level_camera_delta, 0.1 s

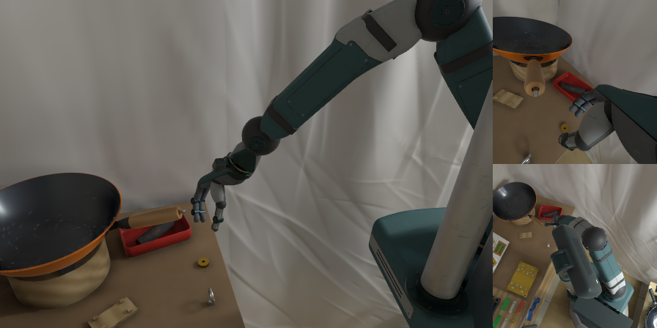R -82 539 640, -15 91 -40, -62 23 75, 44, tips 15 17 124, 24 76 125, 6 76 126. Base. Camera 1468, 0 52 85, 100 -1 0

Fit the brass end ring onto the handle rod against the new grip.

R494527505518472500500t500500500i500500500m500500500 B500500500
